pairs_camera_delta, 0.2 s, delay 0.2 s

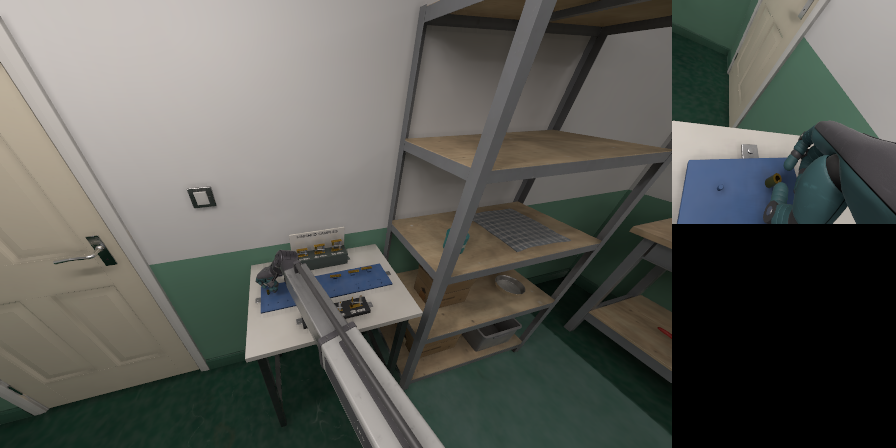R -290 282 963, 0 84 54, -91 -22 35, 4, tips 18 31 104, 18 64 105, 7 36 86, -9 31 78, -18 32 70. Base. Camera 783, 0 -84 -53

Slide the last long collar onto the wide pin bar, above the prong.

position x=-1 y=+17 z=+7 grip=-1 thumb thumb_x=+0 thumb_y=+0 thumb_z=+0 index index_x=+0 index_y=+0 index_z=+0 middle middle_x=-1 middle_y=-1 middle_z=+0 ring ring_x=+0 ring_y=+0 ring_z=-1 little little_x=+0 little_y=+0 little_z=+1
